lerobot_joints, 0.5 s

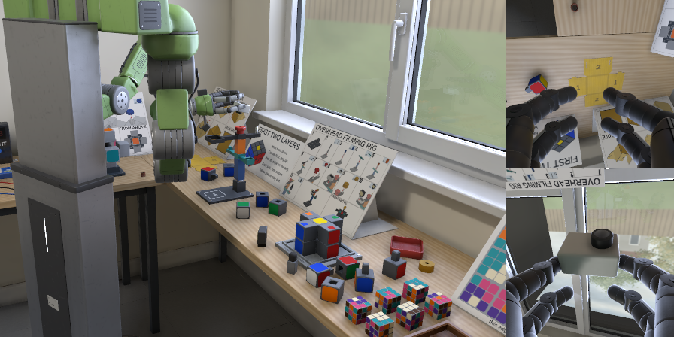R joints -48 -10 49 77 53 101 125, 538 -57 366, 77 -62 13, 62 78 0, 53, tips 18 -34 147, 18 35 147, -18 27 146, -18 -26 146. L joints 15 -2 88 47 120 147 -12, 565 328 309, 33 9 -94, 42 88 23, 26, tips 19 21 146, 18 -21 146, -18 -21 147, -18 21 146. Torso joints 668. Base. Camera -825 -1107 680, 77 56 -31, 59 -81 3
{"right_j1.pos": -48.4, "right_j2.pos": -10.4, "right_j3.pos": 48.6, "right_j4.pos": 76.6, "right_j5.pos": 52.8, "right_j6.pos": 101.4, "right_j7.pos": 124.6, "right_grip.pos": 42, "right_thumb_x.pos": 18.4, "right_thumb_y.pos": -33.7, "right_thumb_z.pos": 146.9, "right_index_x.pos": 18.4, "right_index_y.pos": 35.1, "right_index_z.pos": 146.9, "right_middle_x.pos": -18.4, "right_middle_y.pos": 27.3, "right_middle_z.pos": 145.8, "right_ring_x.pos": -18.4, "right_ring_y.pos": -26.4, "right_ring_z.pos": 145.7, "left_j1.pos": 14.8, "left_j2.pos": -2.2, "left_j3.pos": 87.5, "left_j4.pos": 47.1, "left_j5.pos": 120.3, "left_j6.pos": 147.0, "left_j7.pos": -11.9, "left_grip.pos": 21, "left_thumb_x.pos": 18.6, "left_thumb_y.pos": 21.0, "left_thumb_z.pos": 146.1, "left_index_x.pos": 18.4, "left_index_y.pos": -21.3, "left_index_z.pos": 146.5, "left_middle_x.pos": -18.4, "left_middle_y.pos": -21.3, "left_middle_z.pos": 146.7, "left_ring_x.pos": -18.4, "left_ring_y.pos": 20.8, "left_ring_z.pos": 146.2, "t1.pos": 667.5, "forward.pos": 0.0, "left.pos": 0.0, "turn_left.pos": 0.0}

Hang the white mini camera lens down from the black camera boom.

{"right_j1.pos": -58.0, "right_j2.pos": 0.1, "right_j3.pos": 34.5, "right_j4.pos": 60.8, "right_j5.pos": 32.9, "right_j6.pos": 113.1, "right_j7.pos": 137.5, "right_grip.pos": 30, "right_thumb_x.pos": 18.4, "right_thumb_y.pos": -24.7, "right_thumb_z.pos": 145.8, "right_index_x.pos": 19.4, "right_index_y.pos": 22.7, "right_index_z.pos": 145.1, "right_middle_x.pos": -18.4, "right_middle_y.pos": 23.7, "right_middle_z.pos": 145.6, "right_ring_x.pos": -18.4, "right_ring_y.pos": -22.8, "right_ring_z.pos": 145.5, "left_j1.pos": 14.8, "left_j2.pos": -2.2, "left_j3.pos": 87.5, "left_j4.pos": 47.1, "left_j5.pos": 120.3, "left_j6.pos": 147.0, "left_j7.pos": -11.9, "left_grip.pos": 21, "left_thumb_x.pos": 18.6, "left_thumb_y.pos": 21.4, "left_thumb_z.pos": 145.6, "left_index_x.pos": 18.4, "left_index_y.pos": -21.3, "left_index_z.pos": 147.0, "left_middle_x.pos": -18.4, "left_middle_y.pos": -21.2, "left_middle_z.pos": 146.7, "left_ring_x.pos": -18.4, "left_ring_y.pos": 20.6, "left_ring_z.pos": 145.8, "t1.pos": 667.6, "forward.pos": 0.0, "left.pos": -0.2, "turn_left.pos": 0.0}
